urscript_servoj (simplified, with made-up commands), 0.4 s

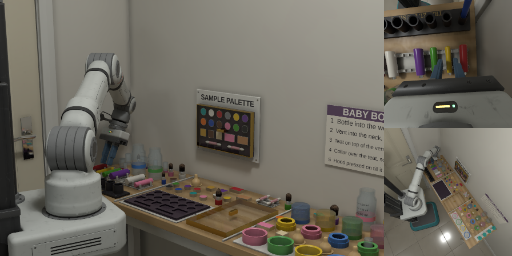R joints -56 60 62 16 78 -147, 364 550 52, -40 -13 -91, -29 96 -1, 25. Torso joints 527. Base. Camera -372 -1378 613, 48 85 -21, 87 -50 0
servoj([-0.9725, 1.0535, 1.0841, 0.2720, 1.3622, -2.5643])
rq_move(196)
set_torso([0.527])
set_base([0.000, 0.000, 0.0000])

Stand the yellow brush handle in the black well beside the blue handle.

servoj([-0.9752, 1.0629, 1.0871, 0.2726, 1.3470, -2.5660])
set_base([0.000, 0.000, 0.0004])
